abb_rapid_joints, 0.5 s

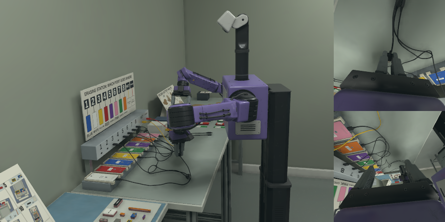R joints 150 113 50 126 -29 -116 -12, 361 -330 241, 12 56 -82, -98 21 0, 84. L joints 95 36 73 127 -79 -78 51, 358 28 88, 8 -19 -98, 90 44 -1, 15. Torso joints 827. Base. Camera 261 1574 691, 9 -97 -24, -100 -8 -5
T_ROB_R: MoveAbsJ [149.9,113.1,49.6,126.4,-29.1,-115.8,-12.0], vmax, fine, tool0;
T_ROB_R: g_MoveTo 83.8;
T_ROB_L: MoveAbsJ [94.6,35.6,73.0,127.3,-79.5,-77.6,51.5], vmax, fine, tool0;
T_ROB_L: g_MoveTo 14.8;
Set_torso [826.7];
Set_base [0.0,0.0,0.0];

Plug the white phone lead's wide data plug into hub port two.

T_ROB_R: MoveAbsJ [149.9,113.4,49.1,126.5,-29.7,-115.6,-12.4], vmax, fine, tool0;
T_ROB_L: MoveAbsJ [99.3,34.7,74.9,104.4,-68.9,-82.0,62.5], vmax, fine, tool0;
T_ROB_L: g_MoveTo 0.0;
Set_torso [830.4];
Set_base [0.1,0.0,0.0];
